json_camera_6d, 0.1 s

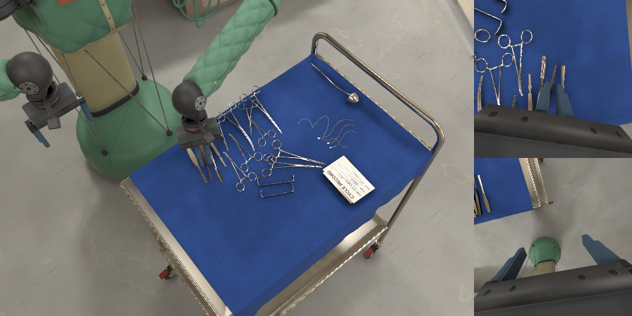R -419 -72 1146, 5 50 87, -79 55 -27, 110. L -90 6 1311, 15 75 65, -96 27 -9, 12. Camera 2029, -5 -50 -86
{"right": {"position": [-0.419, -0.072, 1.146], "rotation": [0.615, 0.667, -0.421, -0.787, 0.554, -0.271], "gripper": 0.110}, "left": {"position": [-0.090, 0.006, 1.311], "rotation": [0.244, 0.607, -0.757, -0.958, 0.271, -0.092], "gripper": 0.012}}

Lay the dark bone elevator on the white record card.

{"right": {"position": [-0.419, -0.072, 1.147], "rotation": [0.615, 0.666, -0.423, -0.787, 0.554, -0.272], "gripper": 0.110}, "left": {"position": [-0.088, 0.014, 1.326], "rotation": [0.244, 0.605, -0.758, -0.958, 0.272, -0.091], "gripper": 0.012}}
